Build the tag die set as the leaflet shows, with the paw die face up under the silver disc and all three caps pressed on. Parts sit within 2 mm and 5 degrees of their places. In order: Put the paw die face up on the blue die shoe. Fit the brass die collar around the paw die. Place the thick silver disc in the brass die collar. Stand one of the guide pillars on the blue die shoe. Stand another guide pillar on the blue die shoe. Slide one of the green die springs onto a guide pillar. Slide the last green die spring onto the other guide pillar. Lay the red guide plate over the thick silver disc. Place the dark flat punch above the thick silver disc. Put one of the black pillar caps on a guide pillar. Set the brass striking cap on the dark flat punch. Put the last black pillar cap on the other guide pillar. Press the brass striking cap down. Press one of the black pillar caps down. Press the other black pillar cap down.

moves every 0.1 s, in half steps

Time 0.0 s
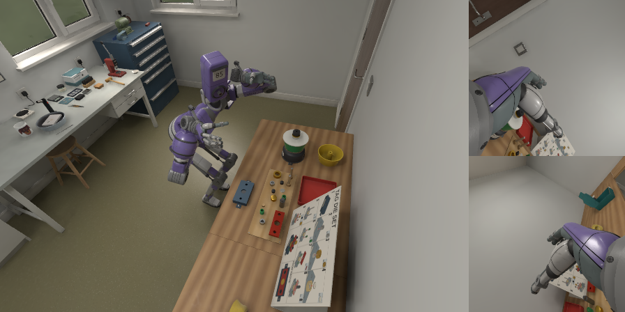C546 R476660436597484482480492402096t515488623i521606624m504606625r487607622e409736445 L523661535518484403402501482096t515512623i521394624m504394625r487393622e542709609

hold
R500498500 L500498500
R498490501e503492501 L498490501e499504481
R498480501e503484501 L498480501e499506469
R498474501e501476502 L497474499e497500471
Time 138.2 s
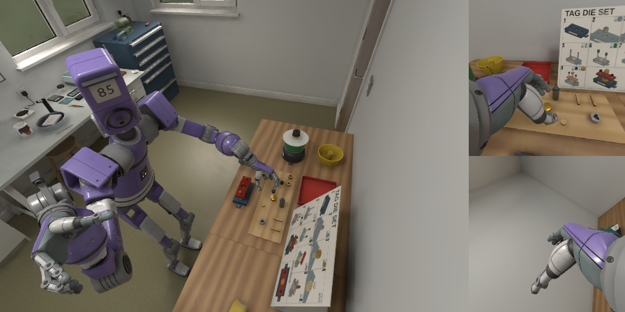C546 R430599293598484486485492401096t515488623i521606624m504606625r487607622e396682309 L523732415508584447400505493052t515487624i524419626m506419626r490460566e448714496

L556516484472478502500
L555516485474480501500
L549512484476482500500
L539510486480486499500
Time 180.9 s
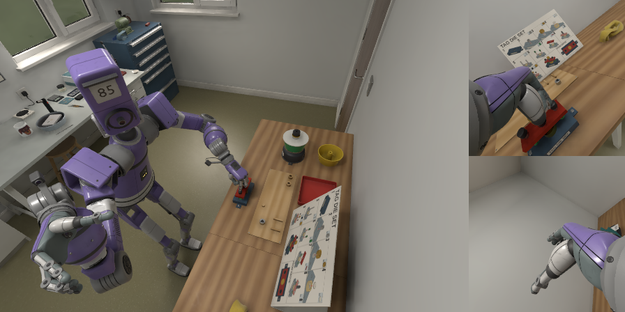C546 R430598293598484486485492401096t515488623i521606624m504606625r487607622e396682309 L490731415511597478424522562000t521456580i517453624m506456575r490460566e444708511

L498522504i499498501
L498526504
L499530506i500499500
L499534506i500501500
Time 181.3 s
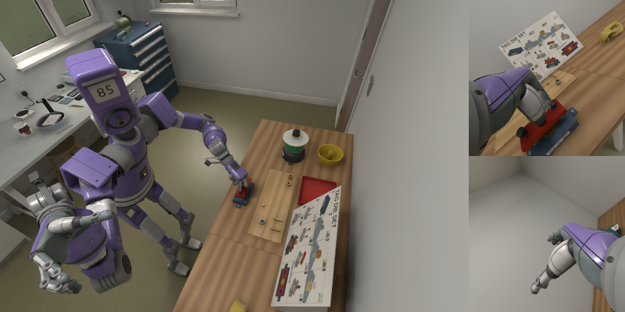C546 R429598293598484486485492401096t515488623i521606624m504606625r487607622e396682309 L489732416512597477425524561000t521456580i517452625m506456575r490460566e443708512

hold
Li500499500
Li500501500
L498532504i500499500
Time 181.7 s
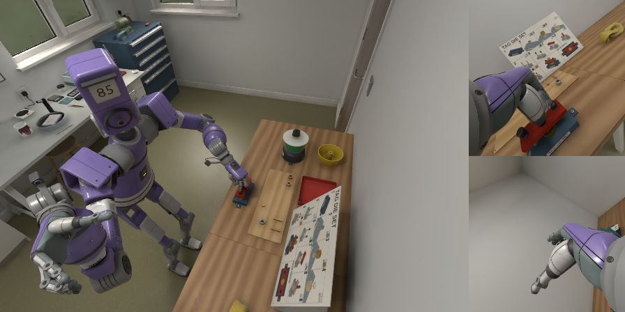C546 R429599293598484486485492401096t515488623i521606624m504606625r487607622e396682309 L490732416512596477425525561000t521456580i517452624m506456575r490460566e443708512

L498520501
L500506500
L501492497i499498501
L501484497i499497501
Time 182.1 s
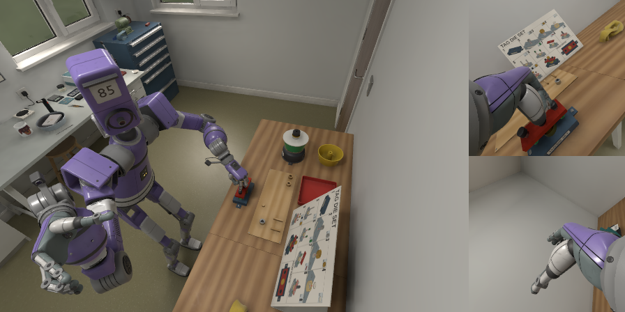C546 R430599293598484486485492401096t515488623i521606624m504606625r487607622e396682309 L490731416511597479424522562000t521456580i517451625m506456575r490460566e444708511

L499484498i500502500
hold
Li500501500
hold
L501498502
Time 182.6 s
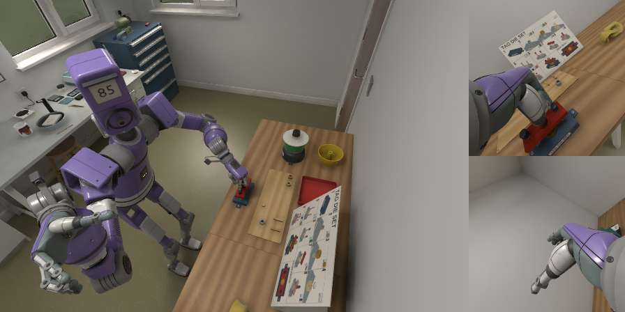C546 R430598293598484486485492401096t515488623i521606624m504606625r487607622e396682309 L489729415511597479424522562000t521456580i517452624m506456575r490460566e445707511

L503484508
L508470519
L517476544
L526488571
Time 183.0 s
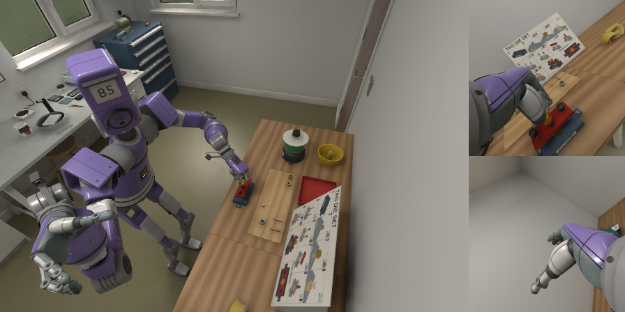C546 R430598292598484486485492401096t515488623i521606624m504606625r487607622e396682309 L491725420511597479424522562000t521456580i517453624m506456575r490460566e445703515

L528504580
L526516574
L520524551
L511526527
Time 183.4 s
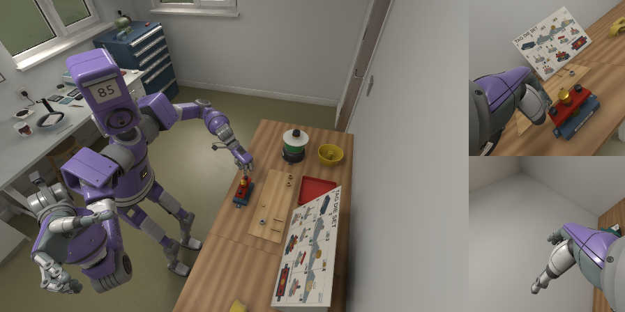C546 R430598293598484487485492401096t515488623i521606624m504606625r487607622e396682309 L497727435510597479424522562000t521456580i517453624m506456575r490460566e439693527

L504526509
L499522503
L498520501
L499520503
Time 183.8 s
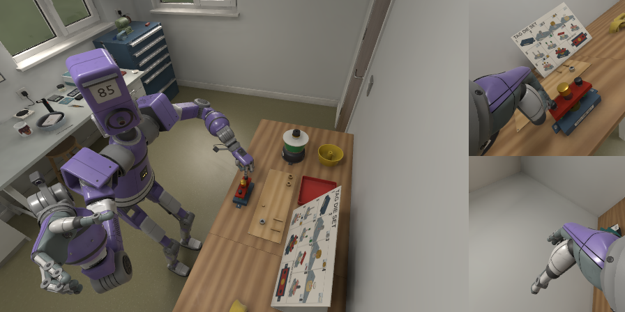C546 R430598293598484487485492401096t515488623i521606624m504606625r487607622e396682309 L497732437511597479424522562000t521456580i517453624m506456575r490460566e437694528

L498522504
L498526504
L498530504i500498501
L498534504
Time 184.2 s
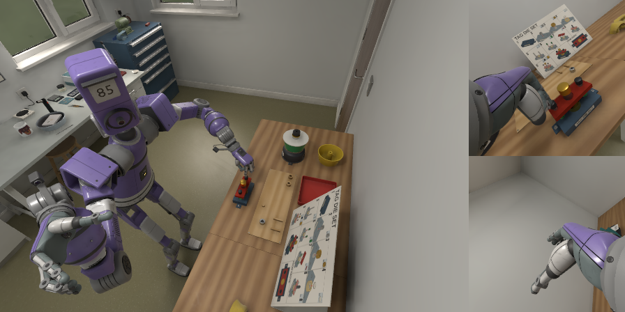C546 R429599293598484486485492401096t515488623i521606624m504606625r487607622e396682309 L497732437512597477425524561000t521456580i517453624m506456575r490460566e437694528

L498534504
hold
hold
L498532504i499499500
L498518501
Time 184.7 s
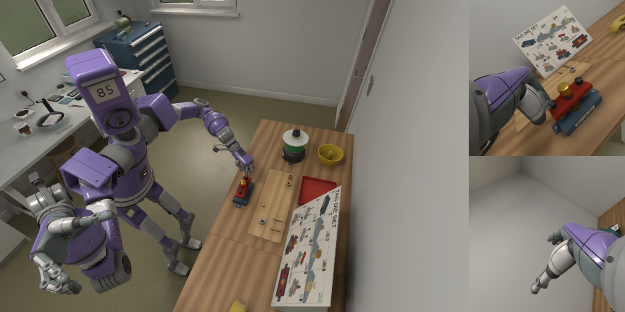C546 R429599293598484486485492401096t515488623i521606624m504606625r487607622e396682309 L497732437512597477425524561000t521456580i517452625m506456575r490460566e437694529

L499504498
L501492497i500501500
L501482497i500499500
L499484498i500501500
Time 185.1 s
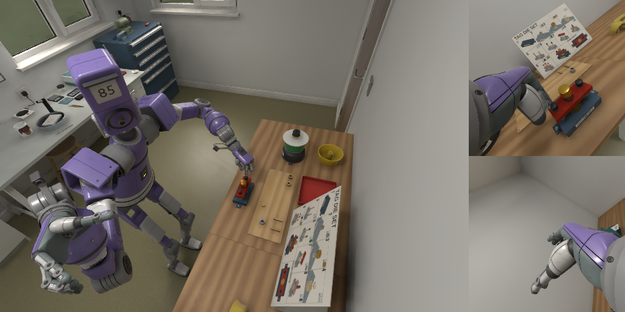C546 R430598293598484486485492401096t515488623i521606624m504606625r487607622e396682309 L497729436511597479424522562000t521456580i517453624m506456575r490460566e438694528

hold
hold
hold
L492496506495496503500
L483494514489490505500
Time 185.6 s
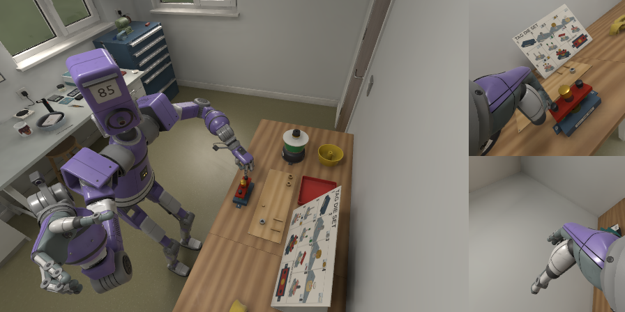C546 R430598293598484486485492401096t515488623i521606624m504606625r487607622e396682309 L497729437510597478423522561000t521456580i517452624m506456575r490460566e437693529

L474502522481482508500
L467512527475478510500
L462516530472476512500
L461518529472476512500
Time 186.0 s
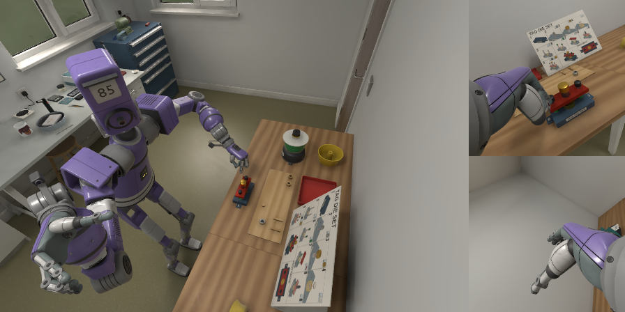C546 R430598293598484487485492401096t515488623i521606624m504606625r487607622e396682309 L490730442508592463414525544000t521456580i517452624m506456575r490460566e428686537

L462520526472476512500e449480527
L462524526473476513500e436508519
L461526529473476513500
L461526531473476513500
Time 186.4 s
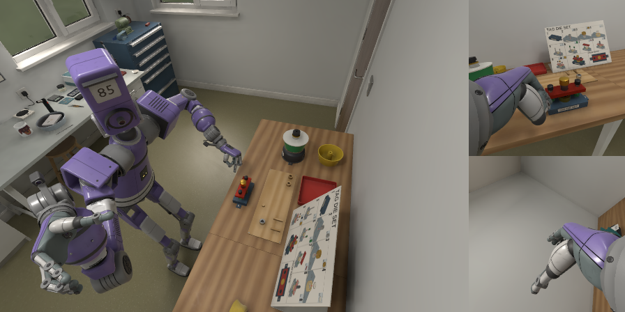C546 R430599293598484487485492401096t515488623i521606624m504606625r487607622e396682309 L482734447508583445406524522000t521456580i517452624m506456575r490460566e414687541

L461526531472476512500
L461526529473474511500
L463524527473476511500
L460526527472476512500
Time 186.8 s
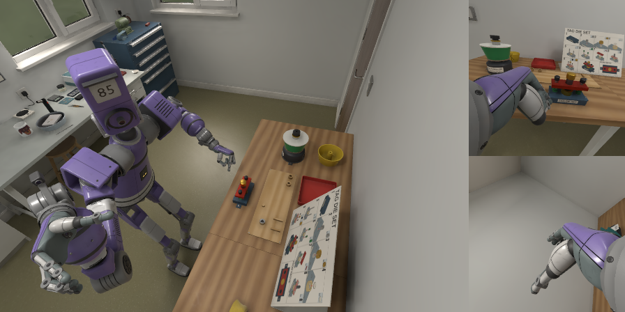C546 R430598293598484487485492401096t515488623i521606624m504606625r487607622e396682309 L474739453513571431402518500000t521456580i517452624m506456575r490460566e392696539

L460528527473476513500
L462528526473476513500
L462530526473476511500
L464532525475478510500
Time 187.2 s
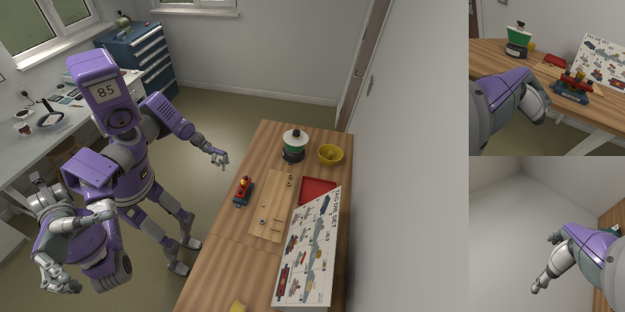C546 R430598293598484487485492401096t515488623i521606624m504606625r487607622e396682309 L466744459521558421402507479000t521456580i517452624m506456575r490460566e372699532

L473532518480482509500
L485528510487488506500
L493516504
hold
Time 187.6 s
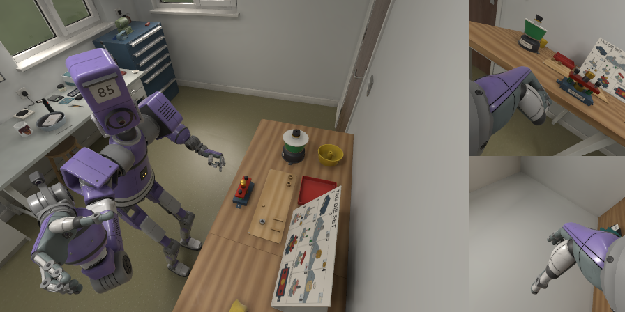C546 R430599293598484486485492401096t515488623i521606624m504606625r487607622e396682309 L462749461527550417405500470000t521456580i517452624m506456575r490460566e365701528

hold
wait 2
Lt500500502i500497501
Lt499502518i499482504m500500511r500501505
Lt497519538i500465504m499487533r500499525
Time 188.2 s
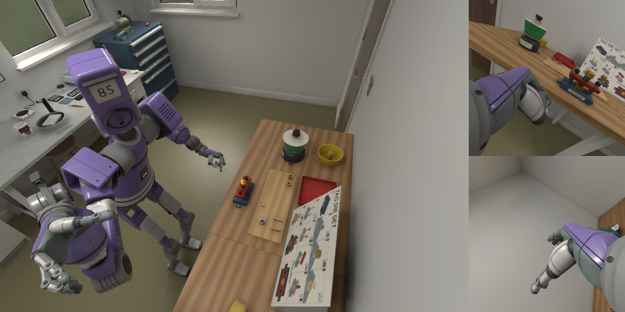C546 R430599293598484486485492401096t515488623i521606624m504606625r487607622e396682309 L462750461526550418405500470000t521456585i517447626m506457577r490460568e365700528

Lt495542540i502456501m498457547r498473550
Lt495552524i504461497m499443537r498445549
Lt497537506i502474495m500459516r498437526
Lt499518497i502486496m500477501r500465505
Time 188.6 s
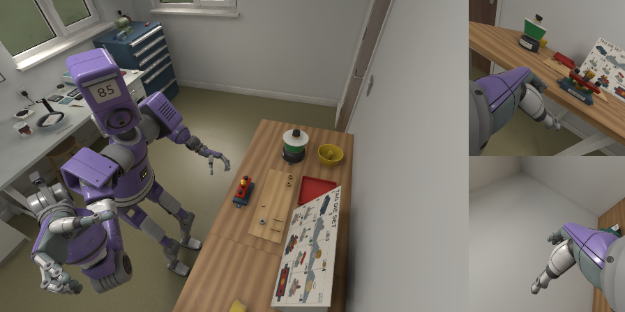C546 R430599293598484486485492401096t515488623i521606624m504606625r487607622e396682309 L462749461526550418405500470088t515506625i520401626m504404626r488411624e365701528

Lt500506498m500489499r500482497
hold
hold
Li501496499r500498500
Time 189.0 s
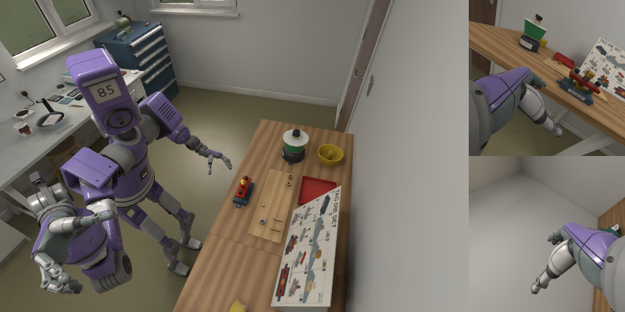C546 R430599293598484486485492401096t515488623i521606624m504606625r487607622e396682309 L462749461526550418405500470096t515512623i520398625m504394625r487394621e365700528

hold
hold
hold
hold
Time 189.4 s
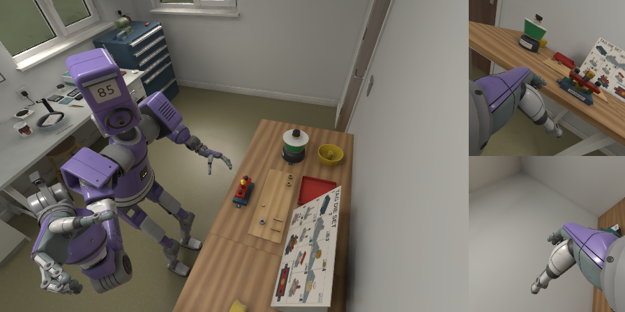C546 R430599293598484486485492401096t515488623i521606624m504606625r487607622e396682309 L462750461526550418405500470096t515512623i521394624m504393625r487393622e365700528

hold
hold
hold
hold
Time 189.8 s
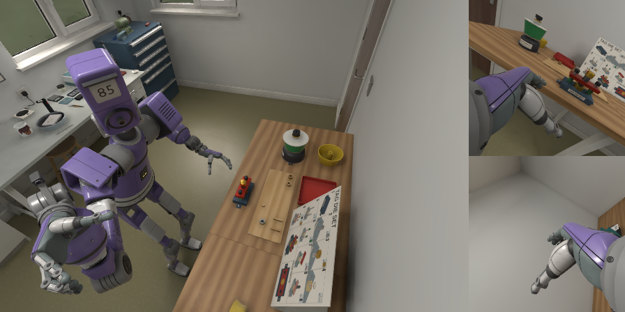C546 R430599293598484486485492401096t515488623i521606624m504606625r487607622e396682309 L462750461526550418405500470096t515512623i521394624m504393625r487393622e365700528

hold
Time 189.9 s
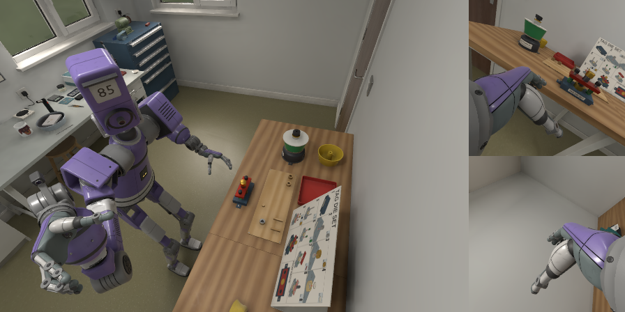C546 R430599293598484486485492401096t515488623i521606624m504606625r487607622e396682309 L462750461526550418405500470096t515512623i521394624m504393625r487393622e365700528

hold
hold
hold
hold
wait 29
done
